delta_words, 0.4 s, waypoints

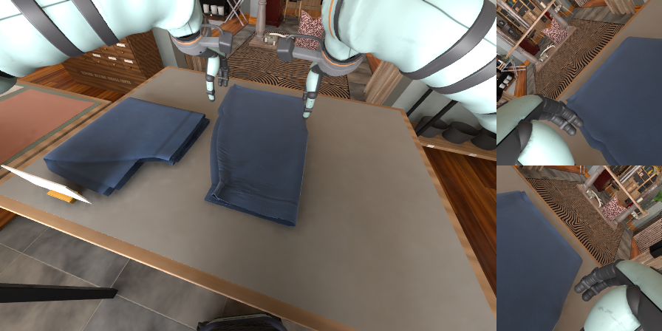R 138 201 330, 0 100 -1, 26 1 97, 60, tips 13 3 105, 18 76 106, 4 76 106. L -64 203 385, 0 100 0, -26 0 -97, 59, tips 12 -4 104, 18 -75 105, 4 -75 105. Base. Head -5 27. Camera 334, 3 79 61, 100 -4 0

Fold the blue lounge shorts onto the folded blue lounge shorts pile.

R right 1 near 1 tipaway 0 open 1t500500500i500500500m500500500 L right 1 up 1 near 1 tipaway 0 open 1t500500500i500500500m500500500 B517515487 E501500
